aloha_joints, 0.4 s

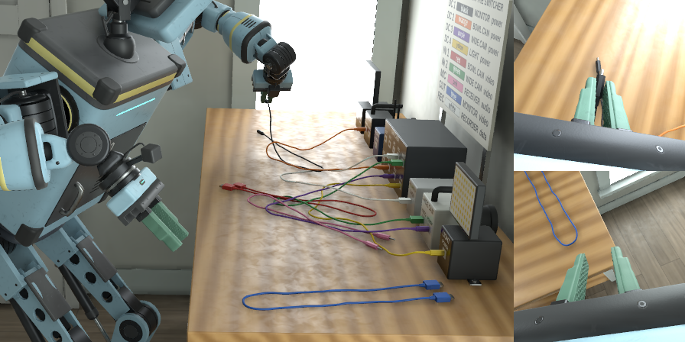R joints 131 96 -91 130 -104 57 28, 483 -413 154, 69 14 -71, 19 -98 0, 30. L joints 53 118 -36 121 -102 101 139, 254 637 138, -37 59 -72, 85 53 0, 11. Torso joints 348. Base. Camera 1004 -1454 679, -33 89 -33, 93 36 4
[0.925, 2.056, -0.633, 2.115, -1.787, 1.758, 2.434, 0.10, 2.286, 1.676, -1.582, 2.261, -1.817, 0.987, 0.482, 0.28, 0.348, 0.000, 0.000, 0.000]

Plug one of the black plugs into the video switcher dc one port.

[0.816, 2.145, -0.308, 2.164, -1.794, 1.630, 2.082, 0.00, 2.287, 1.677, -1.581, 2.260, -1.814, 0.987, 0.479, 0.28, 0.347, 0.000, 0.000, 0.000]
